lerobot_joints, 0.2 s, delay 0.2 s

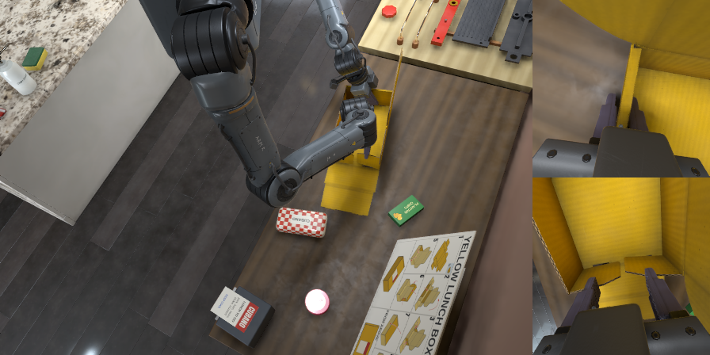R joints 6 19 -46 87 -53 -69 23, 290 -83 886, 1 0 -100, 97 -25 1, 65. L joints 27 32 -93 79 -1 -45 78, 371 152 827, 42 -3 -91, -25 -97 -8, 17. Torso joints 694. Base. Camera 230 -734 2015, -17 45 -88, 98 3 -17
{"right_j1.pos": 5.7, "right_j2.pos": 18.7, "right_j3.pos": -46.3, "right_j4.pos": 86.9, "right_j5.pos": -53.1, "right_j6.pos": -68.7, "right_j7.pos": 22.6, "right_grip.pos": 69, "left_j1.pos": 27.1, "left_j2.pos": 32.0, "left_j3.pos": -93.0, "left_j4.pos": 78.7, "left_j5.pos": -0.5, "left_j6.pos": -44.7, "left_j7.pos": 77.9, "left_grip.pos": 18, "t1.pos": 694.0, "forward.pos": 0.0, "left.pos": 0.0, "turn_left.pos": 0.0}

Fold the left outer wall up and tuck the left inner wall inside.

{"right_j1.pos": 6.3, "right_j2.pos": 18.8, "right_j3.pos": -46.9, "right_j4.pos": 85.2, "right_j5.pos": -52.0, "right_j6.pos": -67.7, "right_j7.pos": 21.9, "right_grip.pos": 70, "left_j1.pos": 27.1, "left_j2.pos": 31.8, "left_j3.pos": -93.7, "left_j4.pos": 78.5, "left_j5.pos": 1.0, "left_j6.pos": -45.2, "left_j7.pos": 77.3, "left_grip.pos": 11, "t1.pos": 693.5, "forward.pos": 0.0, "left.pos": 0.0, "turn_left.pos": 0.0}
